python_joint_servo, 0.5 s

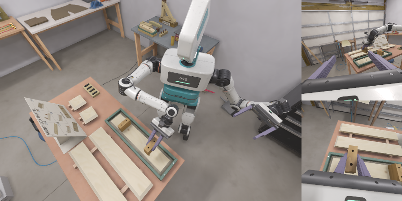R joints 101 15 -97 99 -120 97 107, 565 -85 199, 61 -28 -74, -43 -91 0, 33. L joints -7 37 64 119 -60 90 -35, 352 373 341, 67 -74 -7, -74 -68 1, 128. Torso joints 361. Base. Camera 810 16 1015, -56 -20 -81, -32 95 -2
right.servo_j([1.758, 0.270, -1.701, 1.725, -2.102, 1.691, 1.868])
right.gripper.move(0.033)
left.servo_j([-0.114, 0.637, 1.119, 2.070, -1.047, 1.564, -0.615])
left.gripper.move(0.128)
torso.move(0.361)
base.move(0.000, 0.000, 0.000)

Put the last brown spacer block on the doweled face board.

right.servo_j([1.626, 0.271, -1.793, 1.740, -2.229, 1.622, 1.961])
right.gripper.move(0.000)
